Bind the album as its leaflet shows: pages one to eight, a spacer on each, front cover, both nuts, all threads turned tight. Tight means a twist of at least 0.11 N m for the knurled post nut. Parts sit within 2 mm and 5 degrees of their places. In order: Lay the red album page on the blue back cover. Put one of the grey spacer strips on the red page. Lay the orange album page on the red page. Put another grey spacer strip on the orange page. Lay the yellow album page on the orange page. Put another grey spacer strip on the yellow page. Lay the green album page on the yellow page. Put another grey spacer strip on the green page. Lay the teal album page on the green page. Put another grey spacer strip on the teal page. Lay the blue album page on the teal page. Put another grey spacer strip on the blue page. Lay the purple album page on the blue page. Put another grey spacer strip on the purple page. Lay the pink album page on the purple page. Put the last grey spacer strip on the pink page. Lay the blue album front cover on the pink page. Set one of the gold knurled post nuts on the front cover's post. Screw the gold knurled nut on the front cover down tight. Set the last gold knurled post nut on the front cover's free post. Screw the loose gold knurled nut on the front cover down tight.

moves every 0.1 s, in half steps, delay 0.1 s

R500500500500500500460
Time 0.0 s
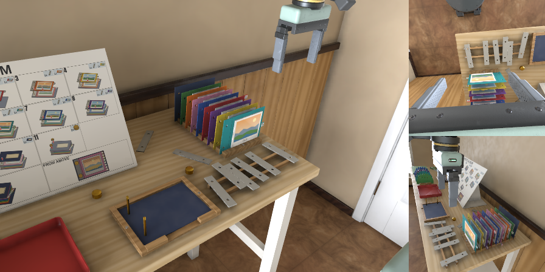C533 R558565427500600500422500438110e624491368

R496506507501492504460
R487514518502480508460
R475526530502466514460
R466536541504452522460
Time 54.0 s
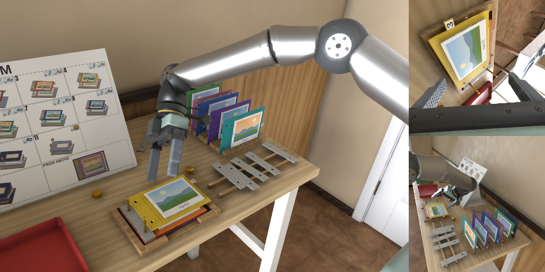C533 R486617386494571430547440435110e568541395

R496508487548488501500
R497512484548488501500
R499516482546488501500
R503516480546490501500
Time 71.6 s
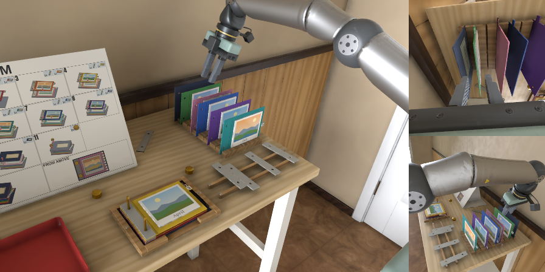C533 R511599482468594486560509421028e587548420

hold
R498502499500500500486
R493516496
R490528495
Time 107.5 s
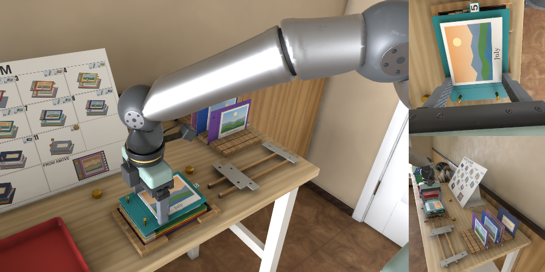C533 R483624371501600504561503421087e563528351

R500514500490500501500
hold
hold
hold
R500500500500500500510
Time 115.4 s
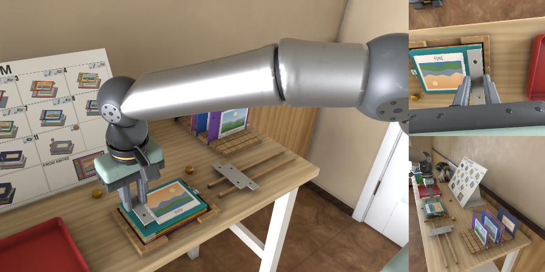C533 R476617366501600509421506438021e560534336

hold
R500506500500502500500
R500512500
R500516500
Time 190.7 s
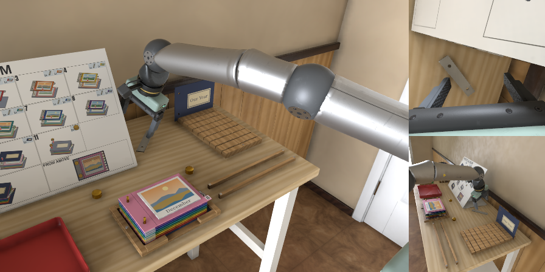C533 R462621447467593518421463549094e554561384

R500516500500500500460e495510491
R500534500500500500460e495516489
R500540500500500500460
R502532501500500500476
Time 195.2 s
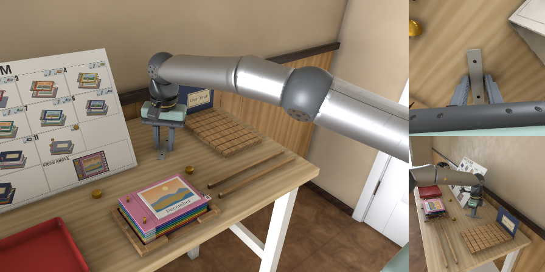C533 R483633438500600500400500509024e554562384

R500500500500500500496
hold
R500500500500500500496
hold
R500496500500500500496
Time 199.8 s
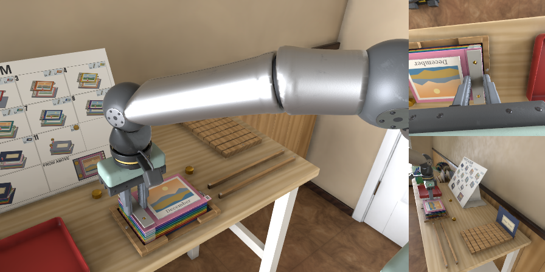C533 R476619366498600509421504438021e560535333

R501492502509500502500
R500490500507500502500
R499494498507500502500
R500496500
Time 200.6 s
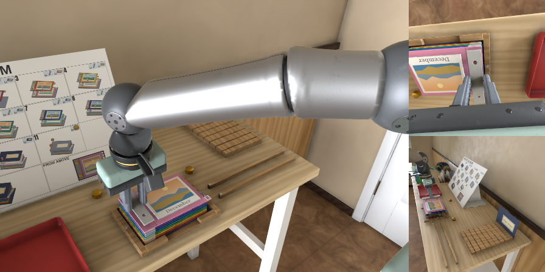C533 R476617366496599516421507439021e561534329

R500514500
R500518500
R502516499
R500512500496500501500
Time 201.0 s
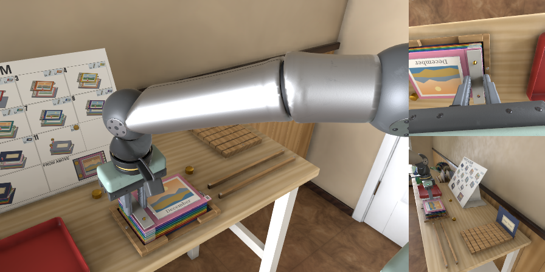C533 R477621366496599516421507439021e561535329

R499506498494500500500
R500504500492500500500
R500504500492500500500
R500504500492500500500
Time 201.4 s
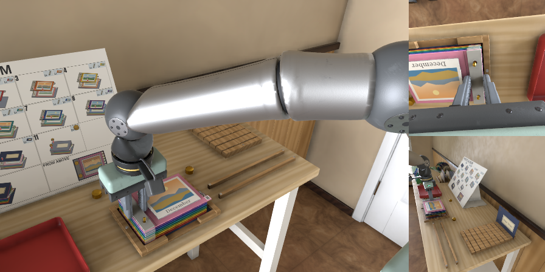C533 R477622366496599510421503439021e560535332

R500504500494500502500
R500502500
hold
hold
R500502500500500500510
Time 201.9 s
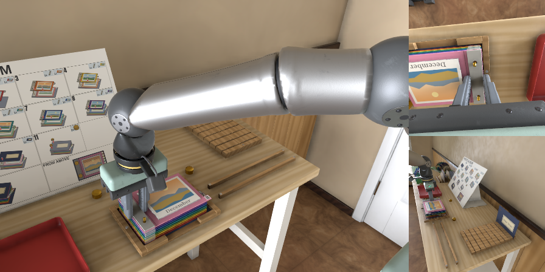C533 R476622366495600507421501439021e560534333

R500502500500500500507
hold
hold
R501490502
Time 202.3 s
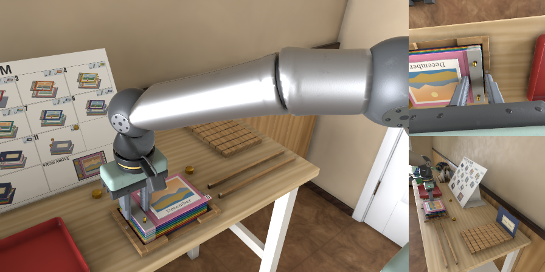C533 R477622366495600508421501439028e560534333

R502470508501498502500
R509458531502492506500
R521462565504482513500
R528474590506476519500e537444533
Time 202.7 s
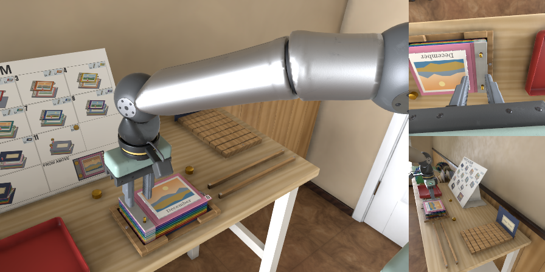C533 R479615373489599509426498433028e564527336

R532482597506474521500e537448541
R531488599508472521500
R534488601508472521500
R533488599508474521500
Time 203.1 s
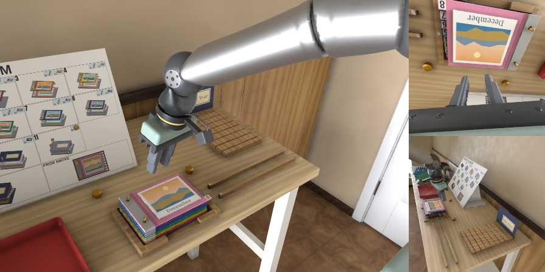C533 R486612395472595510442491419028e573516348

R533488599508474521500
R533488599508472521500
R533488599508472521500
R532488597508472521500
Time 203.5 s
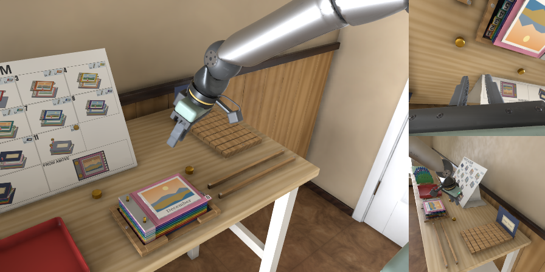C533 R494609417455589508462489408028e583510367

R532488597506472521500e545494589
R535488598506474521500
R532486597508474521500
R534486596508472521500
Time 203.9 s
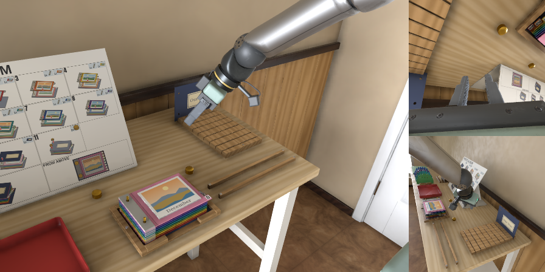C533 R501606439440580502483490402028e593510386

R534488596508472521500
R535486598509472522500
R534486596509472522500
R536488596506472521500
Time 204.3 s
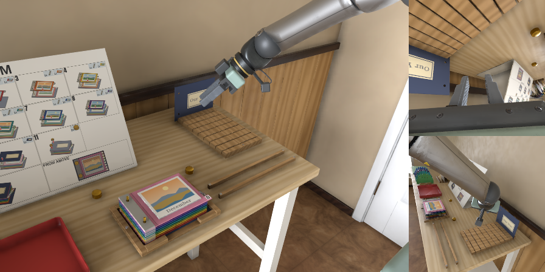C533 R509603460429570493506495400028e601516405

R536488594506472521500
R536488596508474521500
R536486594508474521500e516574570
R535488592506474521500
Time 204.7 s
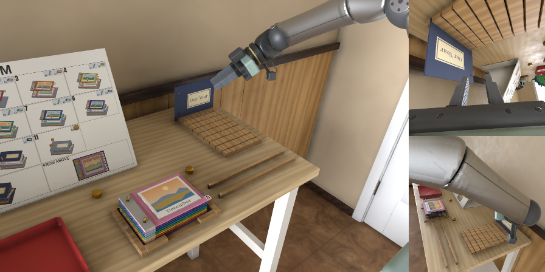C533 R517600481422559480527503404028e607530421

R532490589506474521500
R526498576506478519500
R511512551504486513500
R500518527502492508500
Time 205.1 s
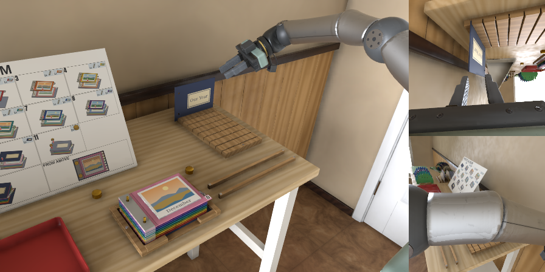C533 R523600497419549469541512410028e608554435

R496510509501496504500
hold
R498500501
hold
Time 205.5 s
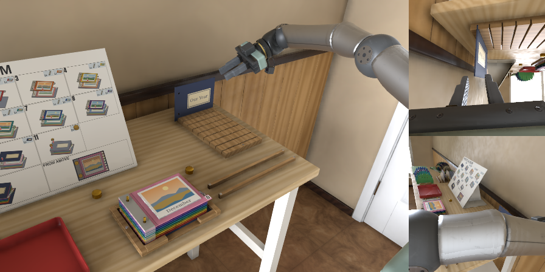C533 R523601499418548468543513411028e608559436

hold
R486506494
R472514489
R465520487
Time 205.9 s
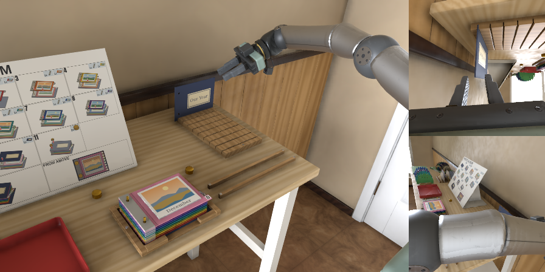C533 R520603498418548468543513411028e606560436

R467520487
R469520488
R474516489
R486508494
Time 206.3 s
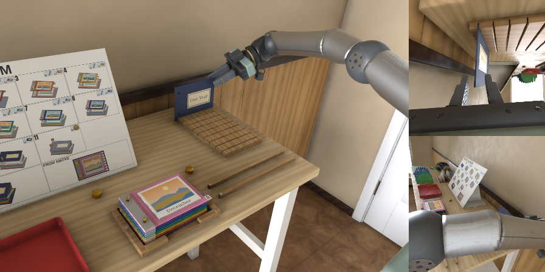C533 R513607495418548468543513411028e602563435

hold
hold
R500500500499500498492
hold
hold
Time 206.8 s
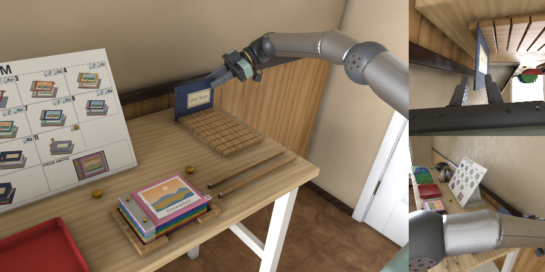C533 R513607495419549468543513411020e602564435

R500500500500500500492
hold
R500500500500500500495
hold
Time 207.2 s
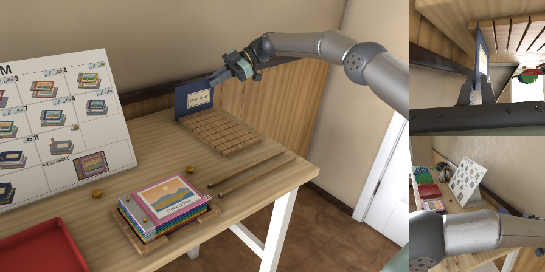C533 R513607495419549468543512411008e602564435

R499500502501502502497
hold
R499500502500502500497
hold
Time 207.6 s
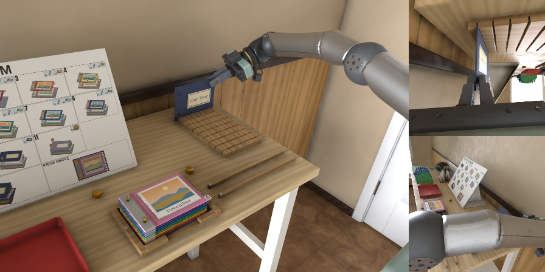C533 R513607494419549467544512411008e602564435

R501498504499502504500
R504494507496502507500
R505490509494504508500
R505486509496504509500
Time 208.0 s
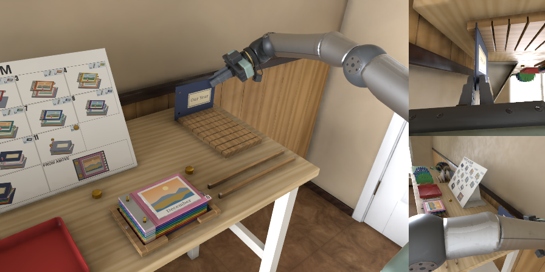C533 R513607495418546465544511411008e603567436

R502476508498504507500
R497468505499504502500
R494452487495504497500
R492454465489504491497
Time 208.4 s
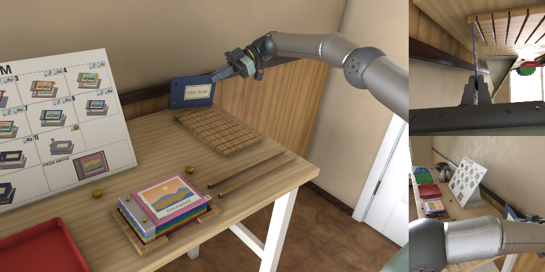C533 R514601495417543465543510410003e603563435

R485464436478500481500
R482478411467498474500
R481494399462498471500
R482500397462498471500
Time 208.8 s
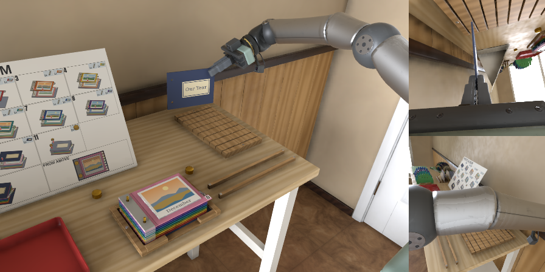C533 R510594479424547456542485410002e601547428

R481506399462496471500e471466465
R480510397462496469500
R480512397462496469500
R483510399464496471500
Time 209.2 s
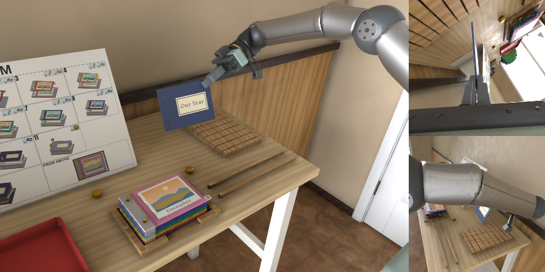C533 R506596456436548441536451421002e595540421

R481510399464496471500
R480510397462498471500
R479508400462498471500
R479508400462496471500
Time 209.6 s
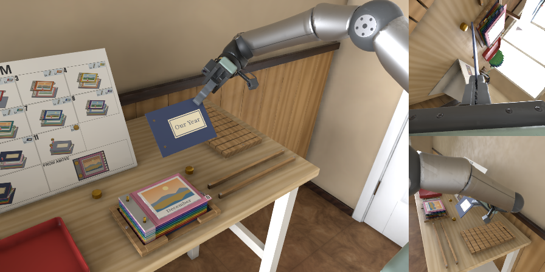C533 R502598434447542427523424439002e590538416

R482510401462496471500
R482512401462498471500
R480516402465498473500
R479522406465498473500
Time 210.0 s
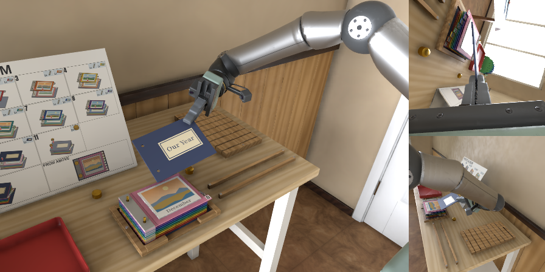C533 R497601411457530415505407464002e584539412

R482530411467498474500e466522483
R484536423470498477500
R489538449481498485500
R496534478490500495500
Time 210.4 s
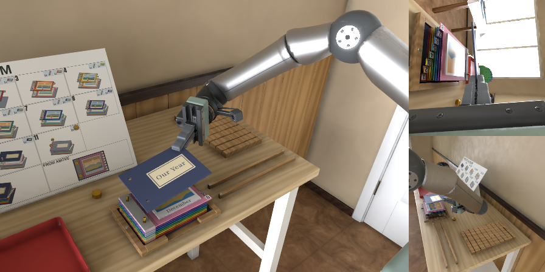C533 R493608393463517409488402487002e577545410

R500518494498500499500
hold
R500500500
hold
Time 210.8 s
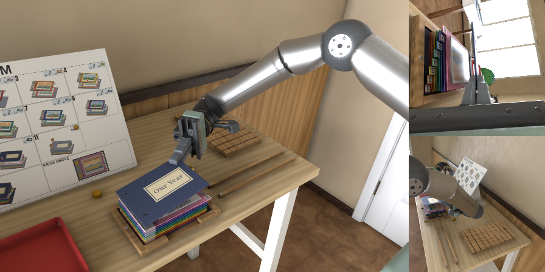C533 R493611391463515408486402489002e577547410

hold
R501502502500504500500
R501508504502506499500
R501512504502504499500
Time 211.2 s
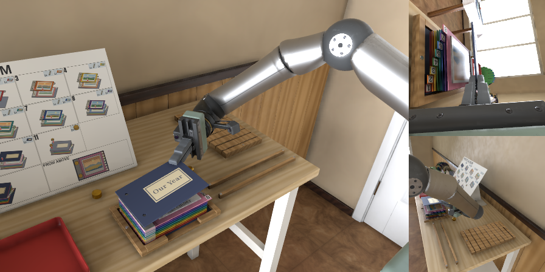C533 R493612392461516409486402489002e577546410

R499514502
R500514500
R500512500
R499508498
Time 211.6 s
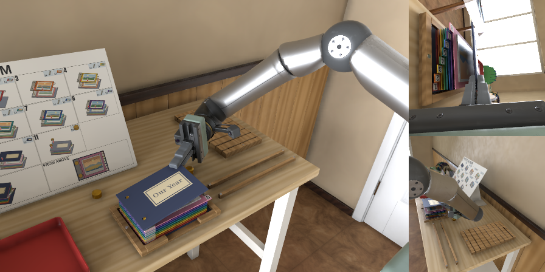C533 R493615392461516410486402488002e577548411

hold
hold
R500500500
R500500500500500500512
hold
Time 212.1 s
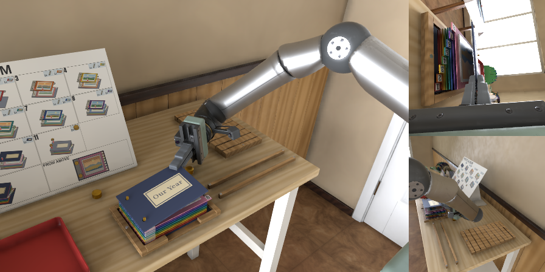C533 R493616392461516410486402489004e576548411

hold
hold
hold
R504504505
R507506510
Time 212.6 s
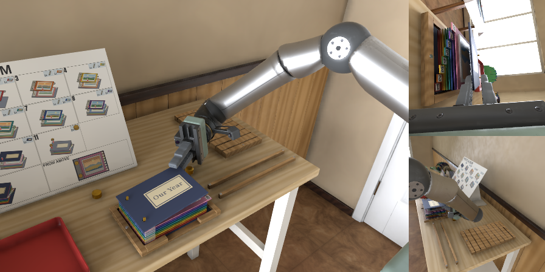C533 R493616392461516410486402489014e577548411

R513506517
R516502518
R517502522
R517502522502500499500
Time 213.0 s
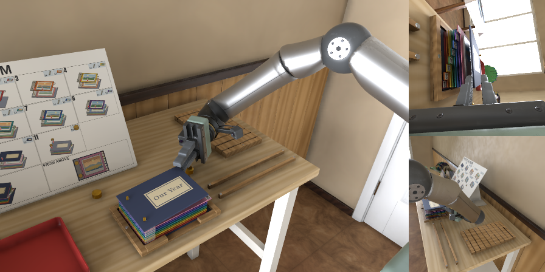C533 R496617396461516410486402489014e578549413

R520498525509494502500
R520494525518488503500
R514496519531480506500
R507498510540474507500
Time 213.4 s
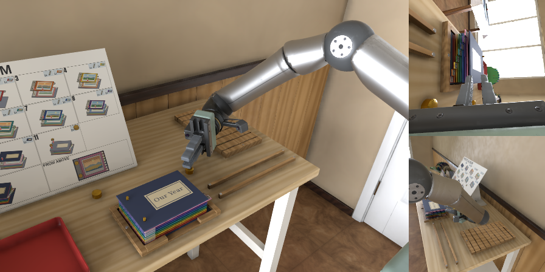C533 R500616401466525409488403478014e579546412

R504498507543472506500
R502498508544472508500
R503498510544470508500
R503498512544470508500
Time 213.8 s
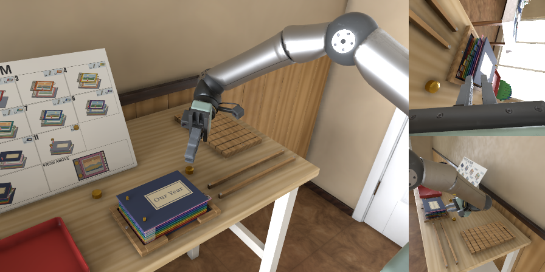C533 R501616403485556419504418443014e575541405

R503498512544472508500
R501496512544472508500e486466452
R500496515543472506500
R500496515543472506500
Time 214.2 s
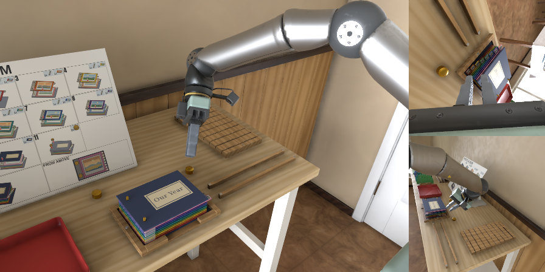C533 R501615406496577437521439424014e573534395

R503494516544470508500
R501492516544470508500
R499492517544472508500
R499494517544472508500
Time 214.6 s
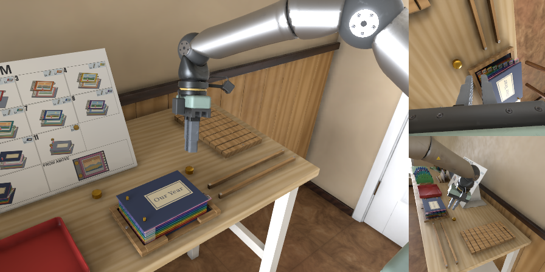C533 R502614410502594466542468415014e573525385

R498496515543472506500
R496502516540474507500
R497518511526482505500
R500532506515492502500
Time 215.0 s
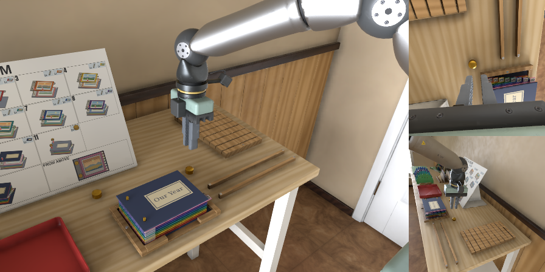C533 R501614413500600496560496420014e574520376

R499526502
hold
hold
hold
